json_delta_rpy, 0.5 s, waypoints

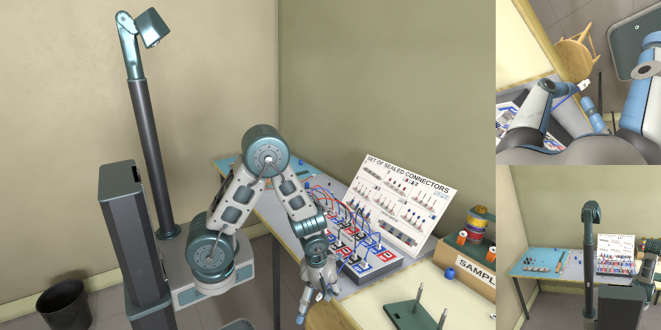R 329 -207 17, 28 11 -95, -35 94 1, 20, tips 0 -19 158, 124 0 138, 0 20 158, -124 0 138. Base. Camera -123 -681 731, 38 83 -40, 90 -44 -5

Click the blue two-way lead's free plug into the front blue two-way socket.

{"arm": {"position": {"x": 0.3, "y": -0.1, "z": -23.8}, "rotation": {"roll": 0.6, "pitch": -2.1, "yaw": -1.0}, "index": {"index_x": 0.2, "index_y": 0.0, "index_z": -0.2}, "middle": {"middle_x": 0.0, "middle_y": 0.1, "middle_z": 0.0}, "ring": {"ring_x": -0.6, "ring_y": 0.0, "ring_z": 0.3}}}
